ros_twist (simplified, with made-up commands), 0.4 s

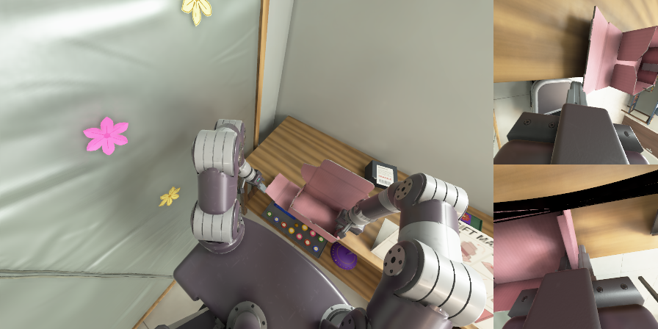R 428 -139 788, -1 -1 -100, 1 -100 1, 13. L 372 237 782, 22 -58 -79, -6 -81 58, 0. Base. Head 39 56. Camera -3 47 1629, 43 35 -83, 63 -78 0

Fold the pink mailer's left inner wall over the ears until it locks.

right_twist: {linear: {x: 0.000, y: 0.000, z: 0.000}, angular: {x: 0.00, y: 0.00, z: 0.00}}
right_gripper: {position: 0.000}
left_twist: {linear: {x: 0.010, y: -0.027, z: 0.083}, angular: {x: 0.01, y: 0.21, z: -0.08}}
left_gripper: {position: 0.037}
cmd_vel: {linear: {x: 0.000, y: 0.000}, angular: {z: 0.000}}
head: {pan: 0.00, tilt: 0.00}
